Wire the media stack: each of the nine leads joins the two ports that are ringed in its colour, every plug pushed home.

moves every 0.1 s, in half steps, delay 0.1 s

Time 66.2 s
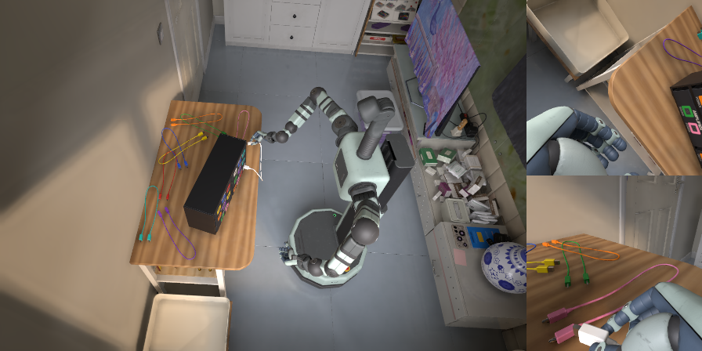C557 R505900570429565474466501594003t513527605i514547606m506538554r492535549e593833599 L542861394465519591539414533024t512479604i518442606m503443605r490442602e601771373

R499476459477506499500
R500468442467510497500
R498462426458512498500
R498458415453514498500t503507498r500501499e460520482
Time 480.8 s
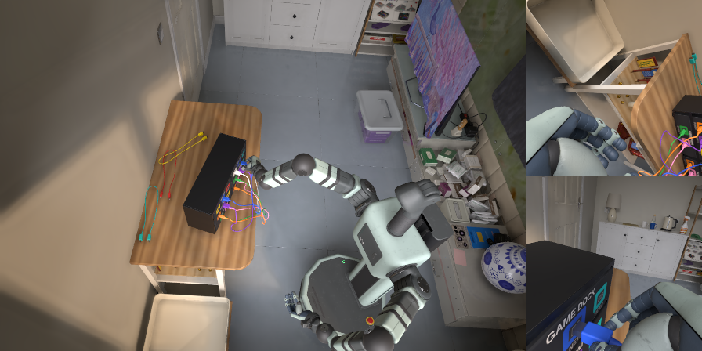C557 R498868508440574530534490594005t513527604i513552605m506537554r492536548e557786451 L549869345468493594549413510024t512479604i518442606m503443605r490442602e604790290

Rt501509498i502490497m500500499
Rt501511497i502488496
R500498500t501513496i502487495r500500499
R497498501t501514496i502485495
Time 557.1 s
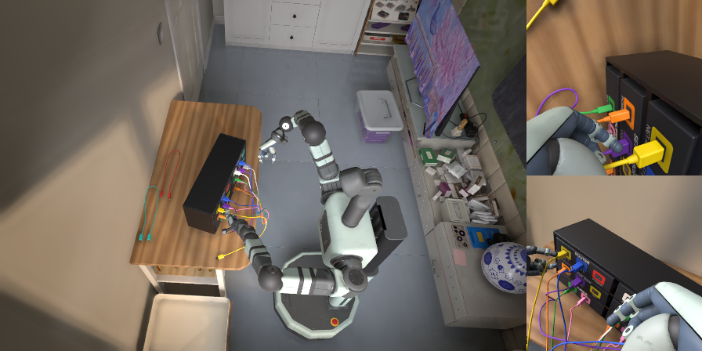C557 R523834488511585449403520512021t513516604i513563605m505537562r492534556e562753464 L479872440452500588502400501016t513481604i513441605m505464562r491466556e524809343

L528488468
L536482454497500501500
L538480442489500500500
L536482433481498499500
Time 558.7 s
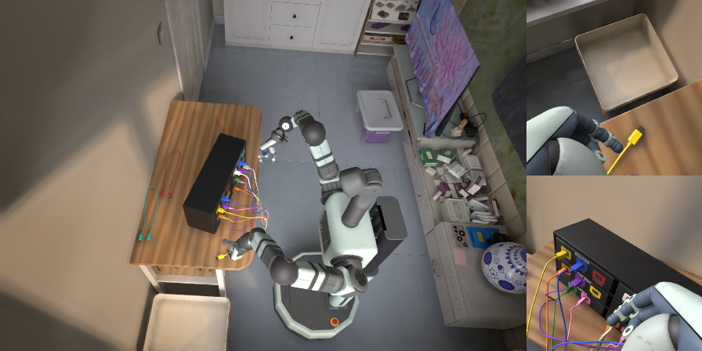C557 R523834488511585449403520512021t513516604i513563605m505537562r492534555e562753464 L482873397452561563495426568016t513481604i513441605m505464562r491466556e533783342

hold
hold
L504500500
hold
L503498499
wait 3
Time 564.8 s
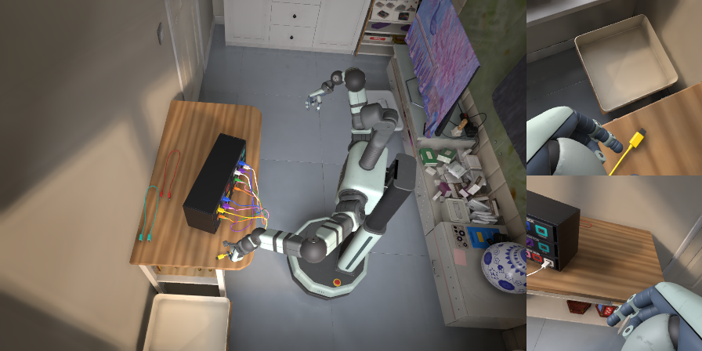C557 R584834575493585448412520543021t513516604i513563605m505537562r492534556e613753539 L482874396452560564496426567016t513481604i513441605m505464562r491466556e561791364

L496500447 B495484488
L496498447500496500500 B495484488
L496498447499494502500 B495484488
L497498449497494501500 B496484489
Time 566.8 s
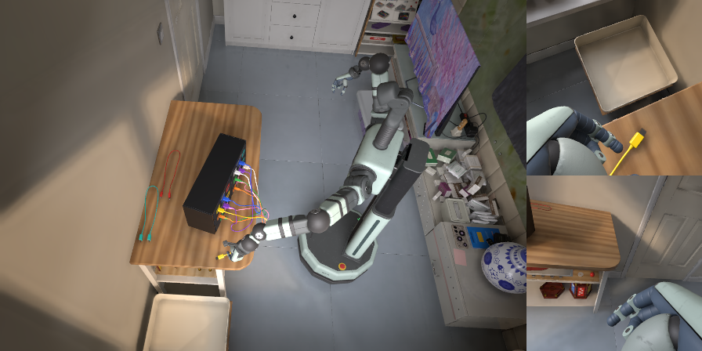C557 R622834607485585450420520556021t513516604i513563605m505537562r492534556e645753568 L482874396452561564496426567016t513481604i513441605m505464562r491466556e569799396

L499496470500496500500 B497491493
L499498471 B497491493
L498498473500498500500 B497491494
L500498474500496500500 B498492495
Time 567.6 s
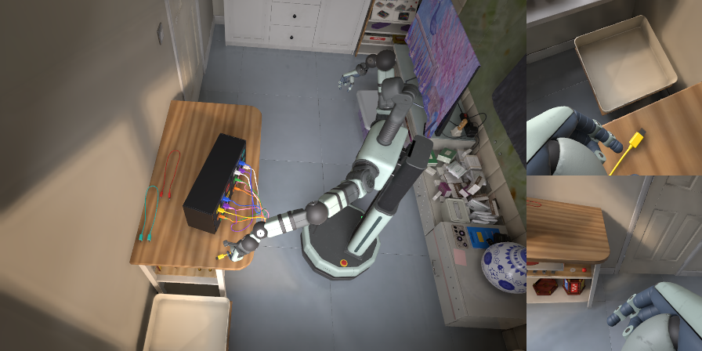C557 R631834614484585450422520559021t513516604i513563605m505537562r492534555e653753574 L482874396452560563496426567016t513481604i513441605m505464562r491466556e568803406

L502496486 B498495496
L501498487 B499495496
L502498486 B499496497
L500498489500498500500 B499496498
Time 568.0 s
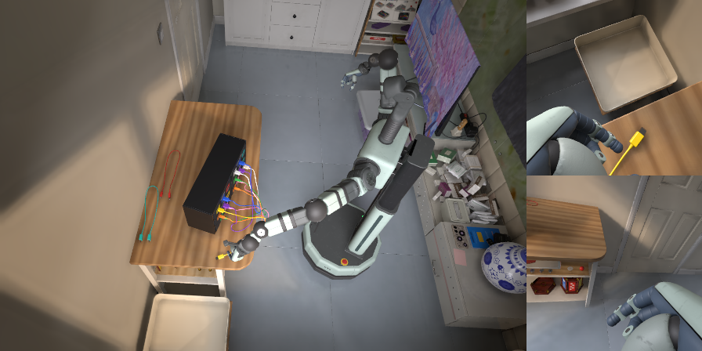C557 R635833616483585451423520560021t513516604i513563605m505537562r492534556e656753576 L482874396452560564496426567016t513481604i513441605m505464562r491466556e568804410

L501498492 B499497498
L503496493 B499498498
L502496494 B499498499
L502498494 B500498499
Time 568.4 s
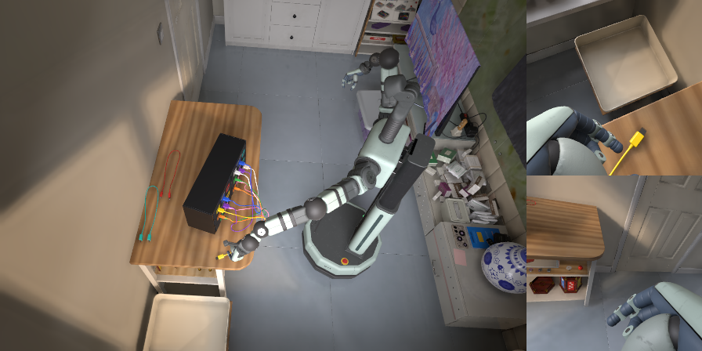C557 R636834617483585451423520561021t513516604i513563605m505537562r492534555e658753577 L482874396452560564495426567016t513481604i513441605m505464562r491466556e568806412

hold
hold
hold
hold
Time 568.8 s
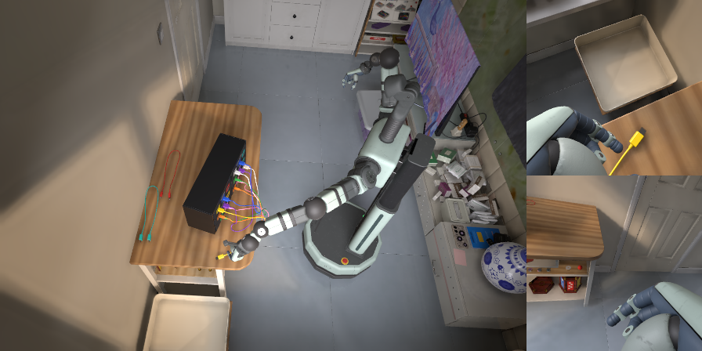C557 R636834618483585451423520561021t513516604i513563605m505537562r492534555e658753578 L482874397452560564495426567016t513481604i513441605m505464562r491466556e568806413

hold
hold
L504502501495498502500
L503508503489498506500
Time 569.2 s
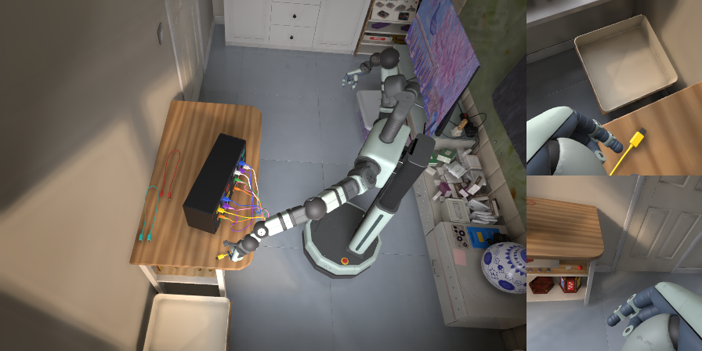C557 R636833618483585451423520561021t513516604i513563605m505537562r492534556e658753578 L482874396452561563495426567016t513481604i513441605m505464562r491466556e568806413

L505518504481496510500
L505526504471494512500
L503532508461492517500
L504540512456490519500
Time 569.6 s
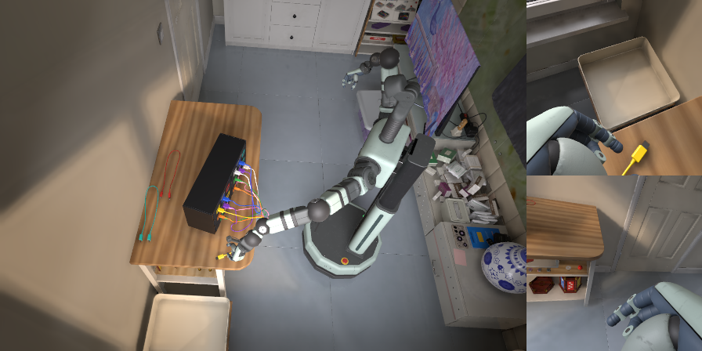C557 R636833618483585451423520561021t513516604i513563605m505537562r492534556e658753578 L482879397445567551499439579016t513481604i513441605m505464562r491466556e571804410

L503542514456488519500
L500544515455486516500
L499548519455484516500
L499550523455484514500
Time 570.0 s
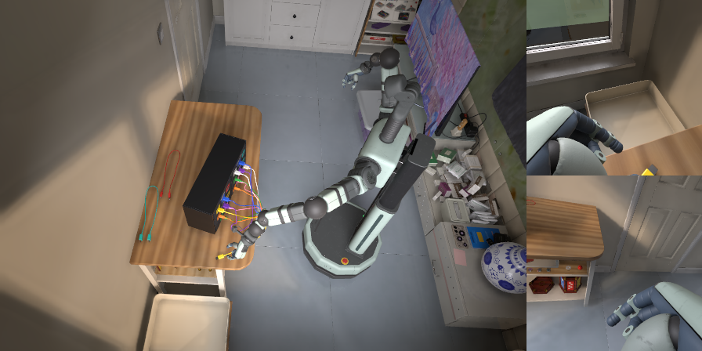C557 R637833618483585451423520561021t513516604i513563605m505537562r492534556e658753578 L482889399433571521497469595016t513481604i513441605m505464562r491466556e568804413

L497544523461484512500
L499540519466486510500
L501530513475490507500
L503518510485494505500
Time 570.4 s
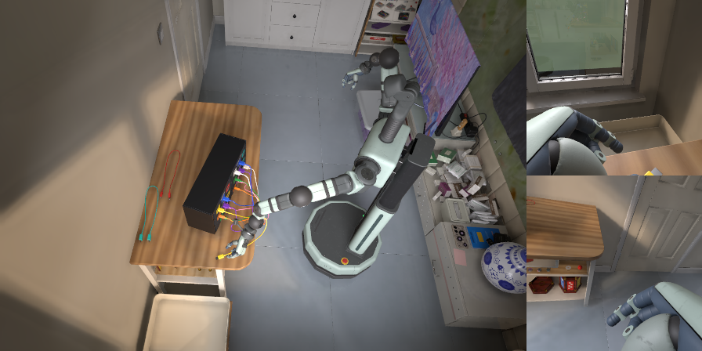C557 R636834618483585451423520561021t513516604i513563605m505537562r492534556e658753578 L481899403426567495489495599016t513481604i513441605m505464562r491466556e557814430

L502508505
L502500501497500501500
hold
hold
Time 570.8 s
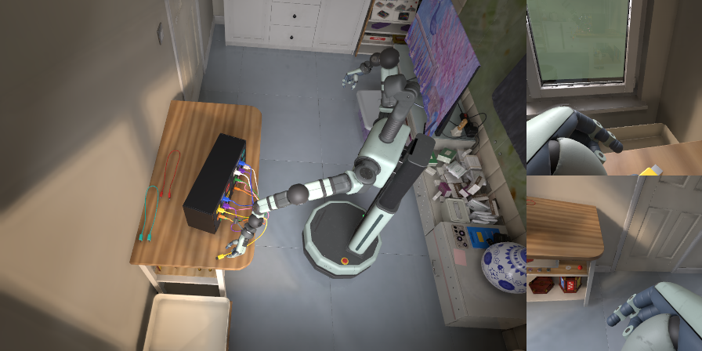C557 R636834618483585451423520561021t513516604i513563605m505537562r492534556e658753578 L481901403425566490487500599016t513481604i513441605m505464562r491466556e555819435

hold
hold
hold
L504496501
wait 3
L494506498
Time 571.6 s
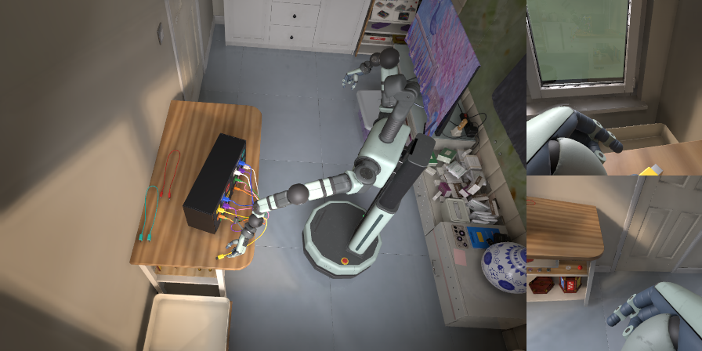C557 R636834618483585451423520561021t513516604i513563605m505537562r492534556e658753578 L481901403425566490487500599016t513481604i513441605m505464562r491466556e555818435

L487516499
L480526501
L478532500500498500500
L486534498
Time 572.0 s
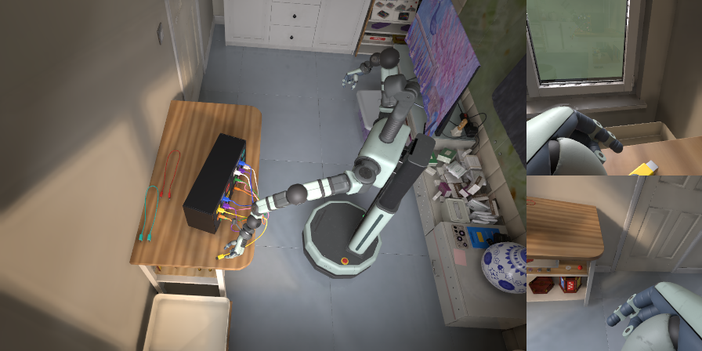C557 R637834618483585451423520561021t513516604i513563605m505537562r492534556e658753578 L478904403425566490487500599016t513481604i513441605m505464562r491466556e554824438

L494530500
L501522498
L504514500
L504508501
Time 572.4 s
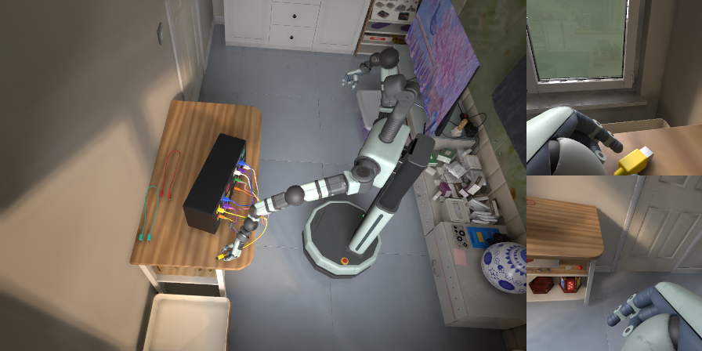C557 R636834618483585451423520561021t513516604i513563605m505537562r492534555e658753578 L475911403426566489486500599016t513481604i513441605m505464562r491466556e555834442

L502504501
hold
hold
hold
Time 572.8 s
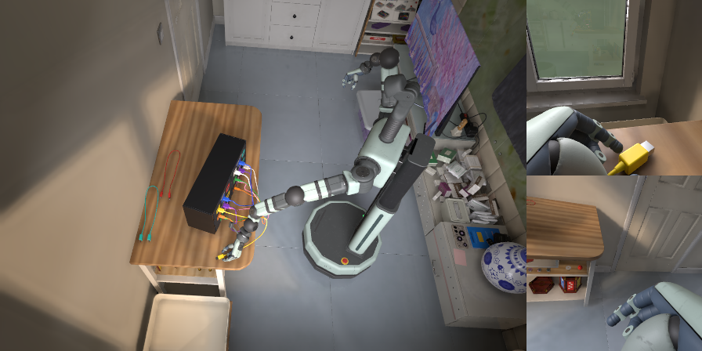C557 R636834618483585451423520561021t513516604i513563605m505537562r492534556e658753578 L475913403425566490486500599016t513481604i513441605m505464562r491466556e555836443

L503500499
L503502499
L502502501
Lt500495499i500504499
Lt501488498i501511498m500500498r500500498
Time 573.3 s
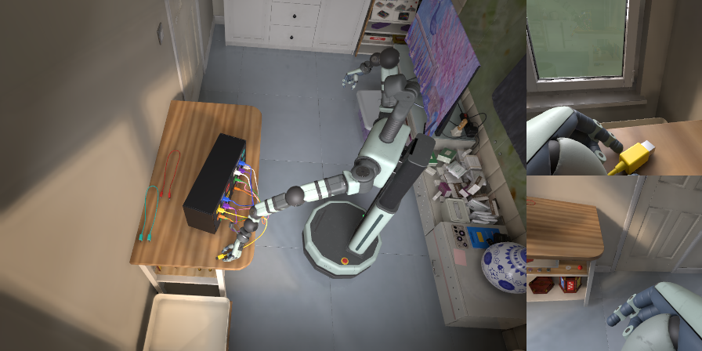C557 R637834618483585451423520561021t513516604i513563605m505537562r492534555e658753578 L475913403425566489486500599016t513481604i513441605m505464562r491466556e555837443

Lt501482495i502517495m500500497
Lr500500497
Lt499494499i500506499m500500497
Lt499504501i499497501m500500497r500500498
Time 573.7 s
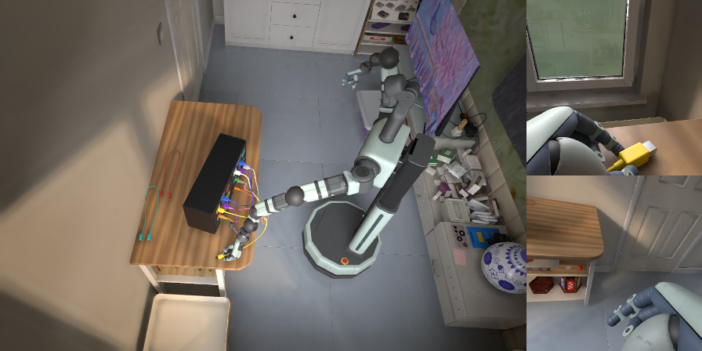C557 R636834618483585451423520561021t513516604i513563605m505537562r492534556e658753578 L475914403425566489486500599004t514472603i514448604m506464560r491466554e555837444

Lt499505501i499496501r500500498
L503502499r500499499
L503504499t499501501i499498501m500500502r500499500
Lt499503501i499496501r500500502
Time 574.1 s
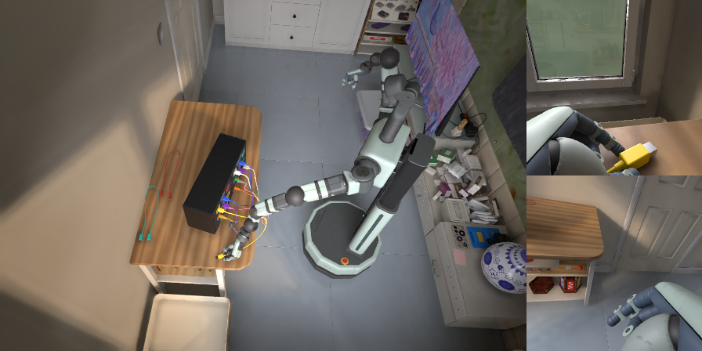C557 R637834618483585451423520561021t513516604i513563605m505537562r492534556e658753578 L475913403425566489486500599008t514476604i513447604m506464557r491466551e555837444

Lm500500503
L503506499
Lt499503500r500500501
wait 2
L499500497500510500500t499495500i500502500
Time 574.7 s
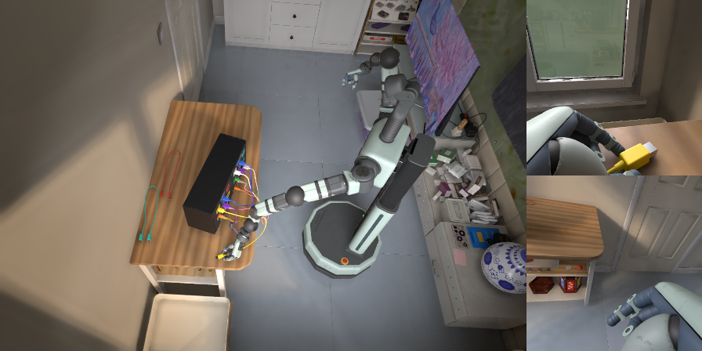C557 R637834618483585451423520561021t513516604i513563605m505537562r492534555e658753578 L475914403425565489486500599010t514477604i513447604m506464560r491466554e555837444

L498498495500518500500t500489498i501507498m500500499r500500499
L498498495500514500500t500484496i501513496m500500497r500500498
Lt500489497i501509497
Lt499495499i500505499m500500497r500500498
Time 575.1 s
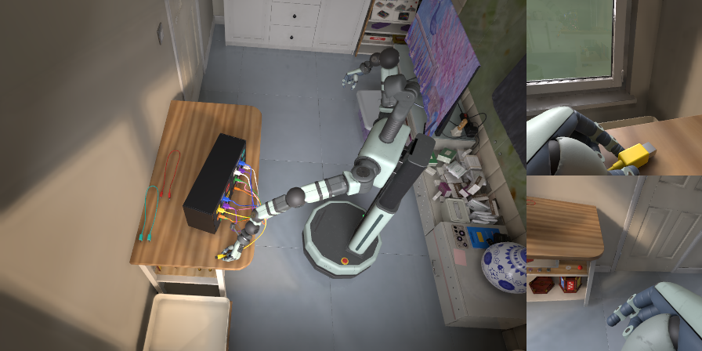C557 R636834618483585451423520561021t513516604i513563605m505537562r492534556e658753578 L475913402425565496495500600004t514473604i513448604m506464558r491466552e555834440

Lt499497499i500503499m500500497r500500498
Lr500500498
Li501504499m500499498r500499498
L503494499t500496499i501505499
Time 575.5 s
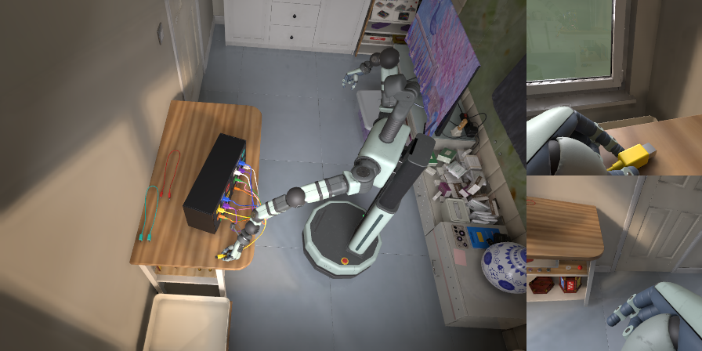C557 R636834618483585451423520561021t513516604i513563605m505537562r492534556e658753578 L475913402425566496495500600005t513473604i513448604m506463555r491466550e555834440

L503490499
L502480501
L502470501
L503460499
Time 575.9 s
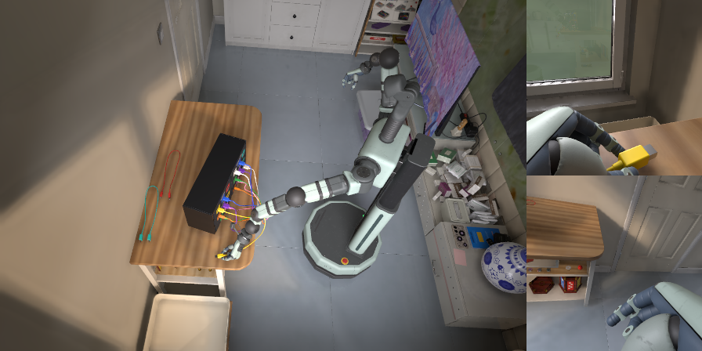C557 R636834618483585451423520561021t513516604i513563605m505537562r492534556e658753578 L475911403425566496495500600005t513473604i513448605m506463554r491465549e555831439

L503456499
L502462501
L503472499
hold
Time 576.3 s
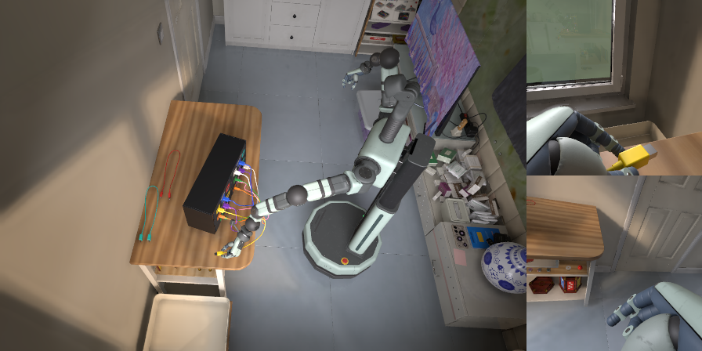C557 R637834618483585451423520561021t513516604i513563605m505537562r492534556e658753578 L475903402425565496495501600005t513473604i513448605m506463554r491465549e555823437

L502494501
hold
hold
R500506494496500505500 L509488499500502504500
R496514488491500511500 L516474498501502509500
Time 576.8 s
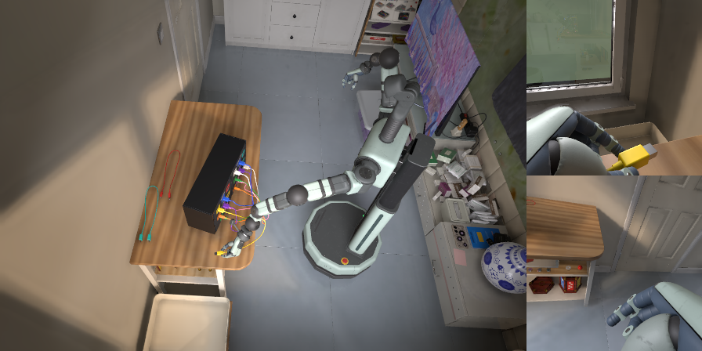C557 R636834618483585451423520561021t513516604i513563605m505537562r492534555e658753578 L475902402425566496495501600005t513473604i513448605m506463554r491465549e555822436

R494524478485500520500 L528456494501504513500
R489534470480500529500e544516552 L541440495500506517500
R484546459474500537500e566528572 L553426496500508517500
R482554454470500542500e567548590 L560418501499510513500t501495499r500499499
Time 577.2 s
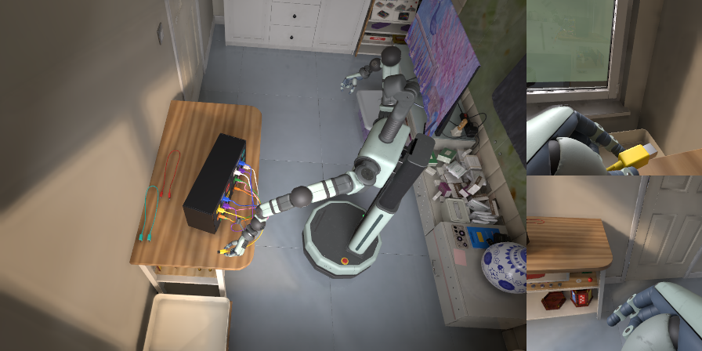C557 R634838613472576442421515559021t513516604i513563605m505537562r492534556e664755585 L480893401419558499498500600005t513473604i513448605m506463554r491465549e558811428

R481556451470500542500 L563420508497510503500t501493498i500507498e544420460
R476558452468500541500e568592599 L565422520494508493500t501492498i501508498m500500499r500499498e542416480
R476556452468500541500e584612592 L568426530494508483500t501490497i501510497e541416495
R477554450470500542500e581634582 L570432539493508474500t502489497i502511497
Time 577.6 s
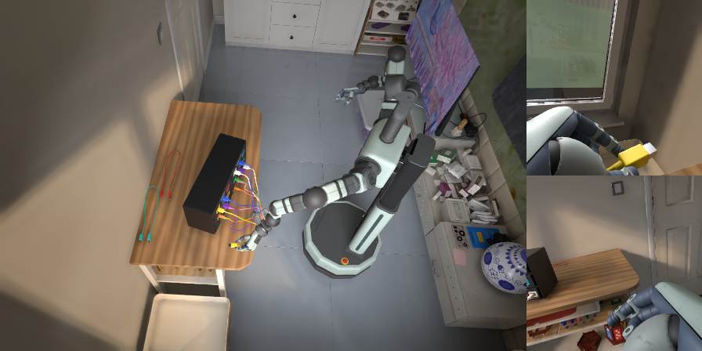C557 R627851600450544426417501556021t513516604i513563605m505537562r492534556e683776610 L495874404418558504506502600005t513473604i513448605m506463554r491464548e570789418

R480550453472500538500 L571442548493506469500t502488496i502512496
R483542461476500531500 L569450558496506468500
R488530471484500524500 L564460567500506472500t501487496i502513495
R492518482490500515500 L561470574505504478500
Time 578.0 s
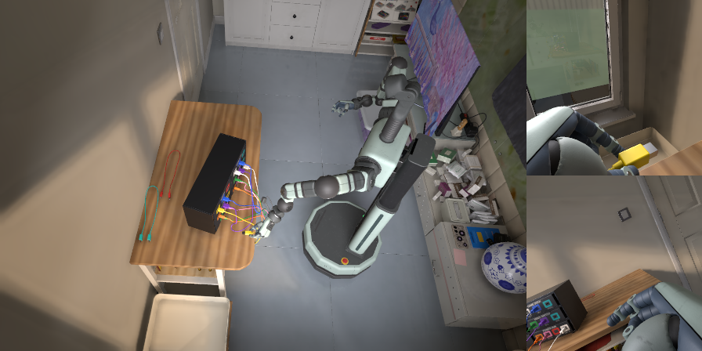C557 R622860591442515420419490557021t513516604i513563605m505537562r492534556e697803620 L511863415433574505512504599004t514472604i513449605m506463553r491464547e578774423

R497508490 L555482583510504487500
L545492587513504494500
R501500498 L532502593512506498500
L516512595508508501500t501489497i502511497
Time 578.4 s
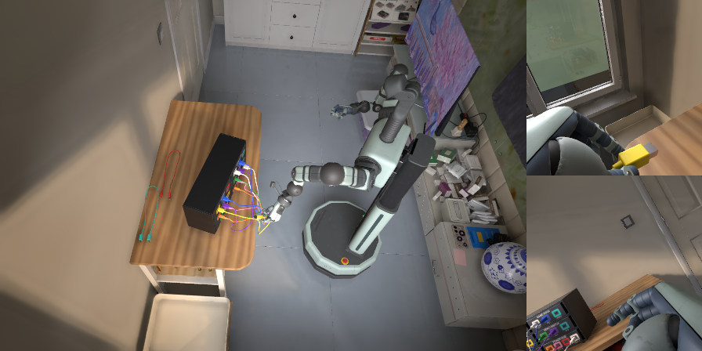C557 R622861589442509419419488557021t513516604i513563605m505537562r492534556e699807620 L521860431439578512515497599004t514473604i513449605m506463553r491464547e579768430

L496522591502512501500t500494498i501506498m500499499
L476532585496514500500t500495499i501505499m499500500
L459540576489518500500m500500501r500500501
L445546566484522502500e454552576
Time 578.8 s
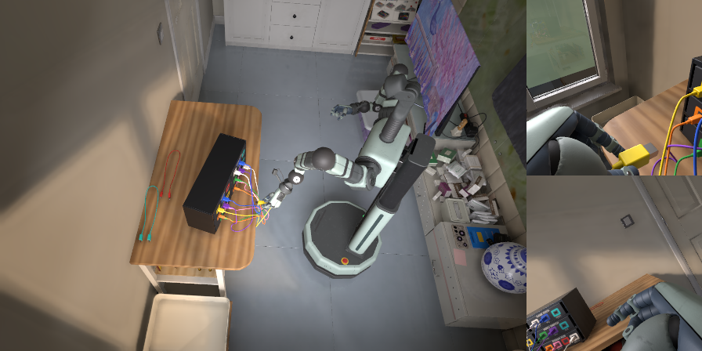C557 R621862590441509419419488557021t513516604i513563605m505537562r492534556e699807620 L519865453440578518525497597005t513473604i513448605m505462553r491464547e569772453

L434550555483520504500
L428550544488518508500i501507498
L430552534499514513500t501493498i501508497
L436550524508510516500t501491498i501510497m500500499r500500499
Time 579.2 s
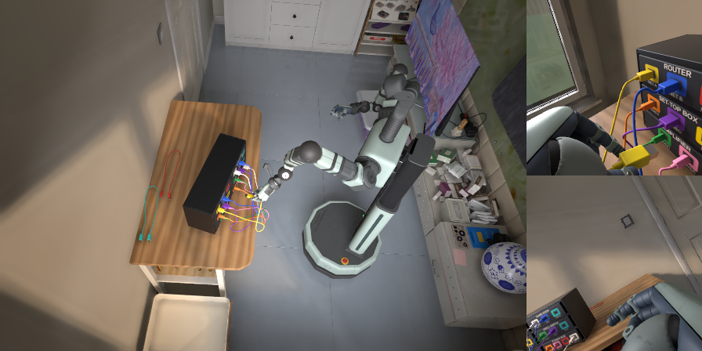C557 R621862590441509419419488557021t513516604i513563605m505537562r492534556e699807620 L507875464440578517537508593005t513473604i513448605m506462554r491464548e562782463

L448546511516506519500t501489497i501511496
L462538504520502519500t502488496i502512496
L479526498516500513500t501487495i502513495
L491514496511498509500t501489496i502511496
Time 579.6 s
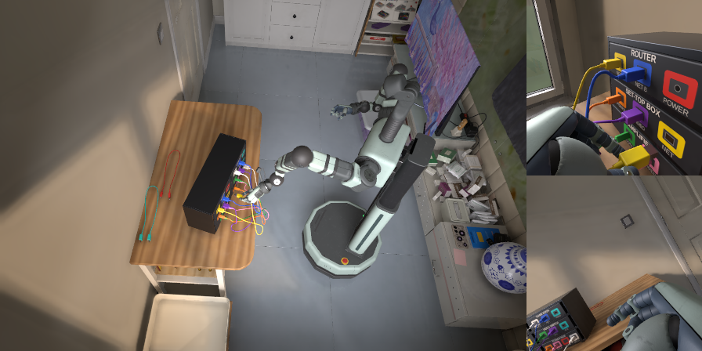C557 R621862590442510419419488557021t513516604i513563605m505537562r492534556e699807620 L495885469432568528541503591004t513473604i513449605m506462553r491464547e556794465

L499506497t500494499i501507498
Lt501496499i501505498
Lm500500501r500500501
Lt501494498
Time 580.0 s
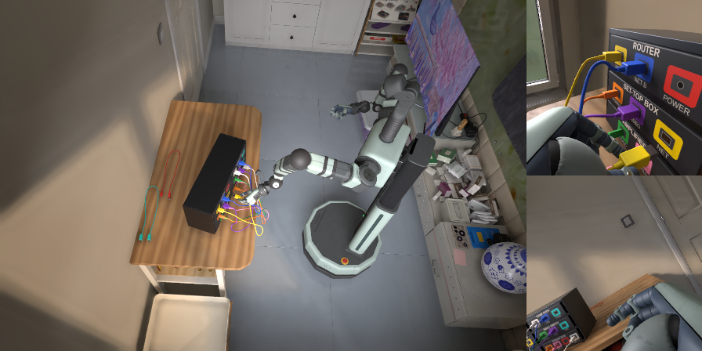C557 R621862589442509419419488557021t513516604i513563605m505537562r492534556e699807620 L493887469429564530540500592005t513474604i513449605m506462553r491464547e556797465

hold
hold
hold
hold
